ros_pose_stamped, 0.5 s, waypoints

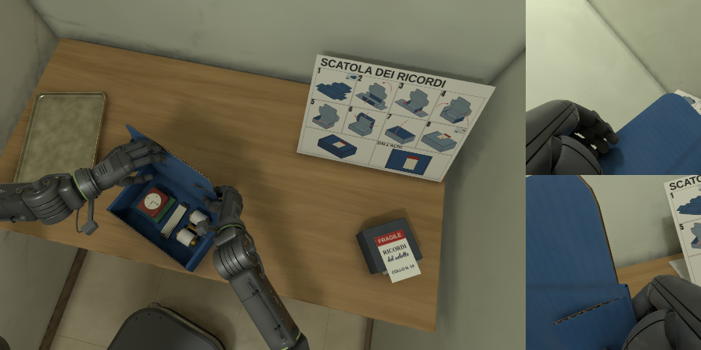R 597 -3 956, 6 82 -57, 99 -10 -3, 2, tips 12 25 104, 18 39 105, 3 40 105, -10 42 100, -23 40 92. L 569 95 1067, 60 -40 -69, -62 31 -72, 54, tips 13 -6 104, 17 -73 105, 3 -73 105, -10 -72 103, -23 -75 92. Base. Camera 446 -238 1769, 29 17 -94, 48 -88 -1
right_pose: {position: {x: 0.5971, y: -0.0034, z: 0.9561}, orientation: {x: -0.662, y: -0.591, z: -0.333, w: 0.320}}
right_gripper: {position: 0.0018}
right_thumb: {thumb_x: 0.0125, thumb_y: 0.0250, thumb_z: 0.1038}
right_index: {index_x: 0.0175, index_y: 0.0392, index_z: 0.1045}
right_middle: {middle_x: 0.0030, middle_y: 0.0396, middle_z: 0.1053}
right_ring: {ring_x: -0.0097, ring_y: 0.0417, ring_z: 0.1002}
right_little: {little_x: -0.0231, little_y: 0.0403, little_z: 0.0915}
left_pose: {position: {x: 0.5686, y: 0.0947, z: 1.0668}, orientation: {x: -0.469, y: 0.792, z: -0.353, w: 0.168}}
left_gripper: {position: 0.0543}
left_thumb: {thumb_x: 0.0126, thumb_y: -0.0058, thumb_z: 0.1044}
left_index: {index_x: 0.0175, index_y: -0.0725, index_z: 0.1051}
left_middle: {middle_x: 0.0032, middle_y: -0.0729, middle_z: 0.1052}
left_ring: {ring_x: -0.0103, ring_y: -0.0722, ring_z: 0.1025}
left_little: {little_x: -0.0230, little_y: -0.0747, little_z: 0.0916}
base: {forward: 0.0000, left: 0.0000, turn_left: 0.000}

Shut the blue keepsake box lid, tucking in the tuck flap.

right_pose: {position: {x: 0.5970, y: -0.0025, z: 0.9519}, orientation: {x: -0.663, y: -0.590, z: -0.331, w: 0.321}}
right_gripper: {position: 0.0000}
right_thumb: {thumb_x: 0.0149, thumb_y: 0.0580, thumb_z: 0.0875}
right_index: {index_x: 0.0154, index_y: 0.0219, index_z: 0.0949}
right_middle: {middle_x: 0.0050, middle_y: 0.0255, middle_z: 0.0963}
right_ring: {ring_x: -0.0096, ring_y: 0.0418, ring_z: 0.1004}
right_little: {little_x: -0.0241, little_y: 0.0403, little_z: 0.0915}
left_pose: {position: {x: 0.6727, y: 0.0703, z: 1.1099}, orientation: {x: -0.469, y: 0.791, z: -0.354, w: 0.171}}
left_index: {index_x: 0.0174, index_y: -0.0729, index_z: 0.1050}
left_middle: {middle_x: 0.0031, middle_y: -0.0736, middle_z: 0.1052}
left_ring: {ring_x: -0.0105, ring_y: -0.0734, ring_z: 0.1025}
left_little: {little_x: -0.0229, little_y: -0.0741, little_z: 0.0916}
base: {forward: -0.0001, left: 0.0001, turn_left: 0.000}
